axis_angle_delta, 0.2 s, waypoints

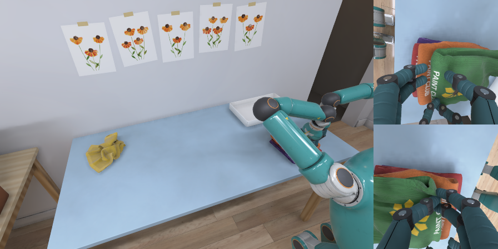R 410 -59 98, 0 6 -100, -98 -22 -1, 0, tips 0 -1 145, 12 7 148, -12 -2 144. L 380 42 117, 25 -6 -97, 96 17 23, 28, tips 0 23 146, 12 -22 146, -12 -22 146. Base. Camera -162 796 843, 77 -21 -60, -31 -95 -6

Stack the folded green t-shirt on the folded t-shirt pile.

right position: 0.0 0.0 0.0; thumb: 0.0 3.0 -2.3; index: 0.0 -2.9 -1.8; middle: 0.0 -1.9 -1.3
left position: -0.2 -0.1 -0.4; rotation: 0.10 -0.98 0.16 3.4; gripper: 3.0; thumb: 0.0 0.1 0.0; index: 0.0 -0.1 0.0; middle: 0.0 -0.1 0.0
base: 0.0 0.0 0.0
